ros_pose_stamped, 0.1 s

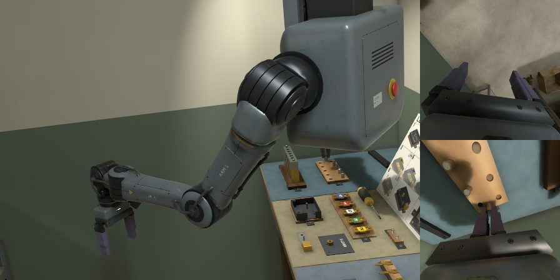R 413 -755 45, 8 -19 -98, 92 38 0, 10. L 609 221 94, 0 0 -100, 0 100 0, 94. Camera -462 1088 777, 60 -75 -29, -80 -59 -12
right_pose: {position: {x: 0.4127, y: -0.7549, z: 0.0448}, orientation: {x: 0.552, y: 0.827, z: -0.057, w: 0.084}}
right_gripper: {position: 0.0101}
left_pose: {position: {x: 0.6088, y: 0.2214, z: 0.0945}, orientation: {x: 0.000, y: 1.000, z: 0.001, w: 0.000}}
left_gripper: {position: 0.0940}

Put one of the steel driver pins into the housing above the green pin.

right_pose: {position: {x: 0.4127, y: -0.7549, z: 0.0478}, orientation: {x: 0.552, y: 0.827, z: -0.057, w: 0.084}}
right_gripper: {position: 0.0000}
left_pose: {position: {x: 0.6088, y: 0.2214, z: 0.0945}, orientation: {x: -0.001, y: 1.000, z: 0.001, w: 0.000}}
